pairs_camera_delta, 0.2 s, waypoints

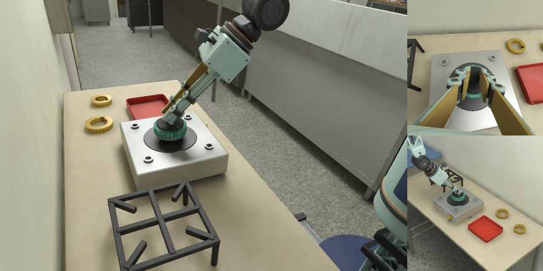R -85 -63 739, -66 67 34, -14 -55 82, 24. Base. Camera 514, 5 -83 -55

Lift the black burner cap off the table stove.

position x=-3 y=-14 z=-12 grip=-24 | base forward=+0 left=+0 turn_left=+0.0
